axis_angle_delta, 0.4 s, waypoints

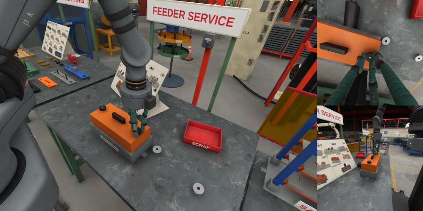R 438 42 952, 0 0 -100, 91 -41 0, 27. Base. Camera 178 -286 1385, 60 53 -60, 70 -71 7

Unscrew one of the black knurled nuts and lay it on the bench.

position: 0.0 0.0 0.0; rotation: -0.01 0.00 1.00 55.2; gripper: 1.8
base: 0.0 0.0 0.0
